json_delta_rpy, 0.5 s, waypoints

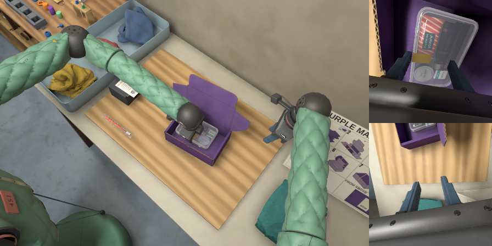R 864 -371 262, -16 28 -95, 97 24 -10, 40. L 758 -119 68, 20 4 -98, 95 22 21, 72. Base. Camera 376 -477 1108, 32 35 -88, 72 -69 -1

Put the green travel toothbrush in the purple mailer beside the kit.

{"right": {"position": {"x": -0.1, "y": -0.2, "z": 0.0}, "rotation": {"roll": 0.0, "pitch": 0.0, "yaw": -0.1}}, "left": {"position": {"x": -4.6, "y": -1.0, "z": -1.0}, "rotation": {"roll": 1.8, "pitch": -7.8, "yaw": -0.1}}, "base": {"forward": 0.0, "left": 0.1, "turn_left": 0.0}}
